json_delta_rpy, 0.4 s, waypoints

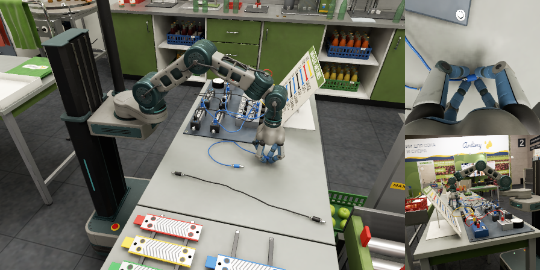R 674 -176 868, 0 0 -100, 80 -60 0, 21, tips 0 -22 155, 20 0 154, 0 19 154, -18 0 154. Base. Camera 572 -1043 1584, -14 80 -59, 99 17 -1

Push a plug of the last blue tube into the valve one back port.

{"arm": {"position": {"x": -0.4, "y": -3.9, "z": 52.6}, "rotation": {"roll": 1.8, "pitch": -11.2, "yaw": -1.7}, "grip": 0.12, "thumb": {"thumb_x": 0.0, "thumb_y": 1.0, "thumb_z": 0.0}, "index": {"index_x": -1.0, "index_y": 0.0, "index_z": 0.0}, "middle": {"middle_x": 0.0, "middle_y": -1.2, "middle_z": -1.0}, "ring": {"ring_x": -0.1, "ring_y": 0.0, "ring_z": -0.6}}, "base": {"forward": -0.1, "left": 0.0, "turn_left": 0.0}}
